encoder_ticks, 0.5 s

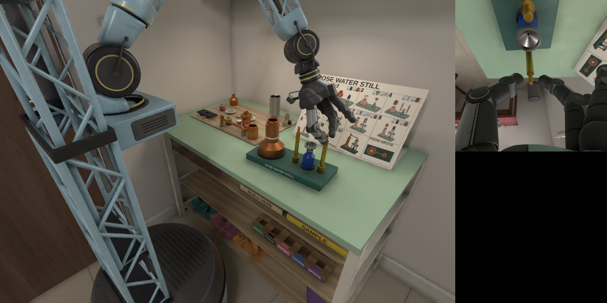R joints 14 35 -32 121 0 10 -32, 488 -467 929, 4 -41 -91, 99 -8 8, 25, tips 0 -26 176, 30 114 166, 0 23 178, -30 111 168. Torso joints 520. Base. Camera -205 -707 1285, 60 61 -52, 68 -73 -5
2208,2442,1689,3430,2042,2166,1685,25,0,-26,176,30,114,166,0,23,178,-30,111,168,520,0,0,2048

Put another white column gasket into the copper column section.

2187,2402,1664,3425,2028,2213,1685,28,0,-27,176,30,124,157,0,24,178,-30,125,157,520,0,0,2048
